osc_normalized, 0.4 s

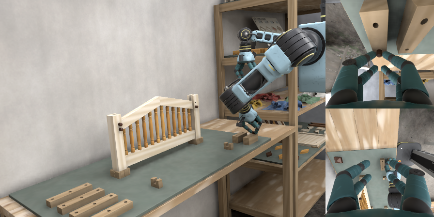R 531 -226 317, -2 0 -100, -100 0 2, 40, tips 18 -28 131, 19 28 131, -19 28 131, -19 -28 130. L 447 -146 74, -2 -57 -82, 100 -3 1, 12, tips 18 13 131, 19 -15 131, -19 -11 131, -19 10 131. Base. Camera -348 1189 485, 73 -66 -18, -68 -72 -8

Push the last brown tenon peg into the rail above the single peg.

[0.000, 0.000, 0.000, 0.000, 0.000, 0.000, 0.28, 0.000, 0.000, 0.000, 0.000, 0.000, 0.000, 0.000, 0.000, 0.000, 0.000, 0.000, 0.000, 0.000, 0.000, 0.000, 0.000, 0.000, 0.000, 0.82, 0.000, -0.014, -0.002, 0.000, 0.013, -0.003, 0.000, 0.032, -0.006, 0.000, -0.021, 0.000, 0.000, 0.000, 0.000]
